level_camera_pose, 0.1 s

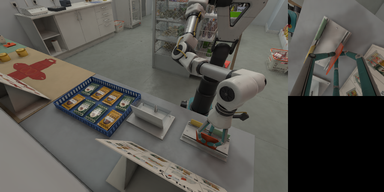R 264 554 303, 0 100 0, -53 0 -85, 7, tips 0 -8 199, 9 6 200, -9 6 200. Base. Camera 617, -2 68 74, 100 3 0
R566638326500600500447500415007t500500500i500500500m500500500 B500500500

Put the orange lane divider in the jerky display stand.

R566638326500600500447500415000t500508498i495494498m505494499
